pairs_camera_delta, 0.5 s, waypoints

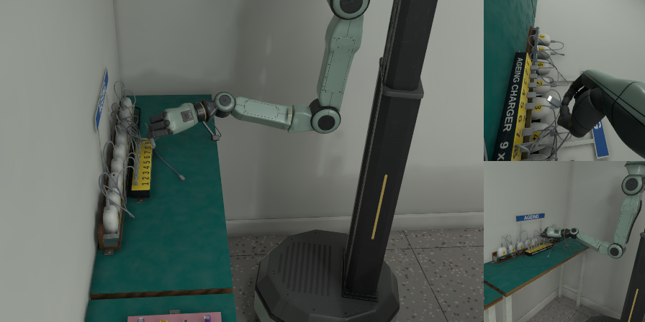R -300 -86 1864, -91 28 32, -29 14 -95, 0, tips 22 47 129, 26 63 131, 8 54 75, -13 52 67. Base. Camera 1114, 4 -83 -56

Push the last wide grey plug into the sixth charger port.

position x=-36 y=-7 z=-8 rotation rx=+18.9 ry=-20.2 rz=-0.7 thumb thumb_x=+1 thumb_y=+9 thumb_z=-5 index index_x=+1 index_y=-9 index_z=-5 middle middle_x=+0 middle_y=+0 middle_z=+1 ring ring_x=+0 ring_y=+0 ring_z=+0 | base forward=+0 left=+0 turn_left=+0.0
